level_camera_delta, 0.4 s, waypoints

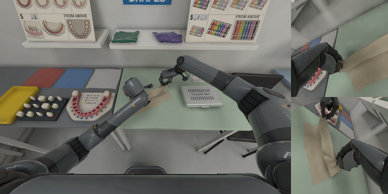R 136 541 539, -3 100 5, -96 -4 28, 0, tips 17 43 121, 24 56 124, 6 55 123, -14 43 57. L -83 540 421, 2 100 -2, 48 -2 -88, 0, tips 17 -42 121, 24 -58 124, 6 -57 123, -14 -43 57. Base. Head 0 52. Camera 1420, 0 79 61, 100 0 0

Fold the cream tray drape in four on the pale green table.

R475480543520502513500t501510496i499493498m500496498r500500500 L474488546506500504500t501490496i499507497m500505497r500501501 B500500500
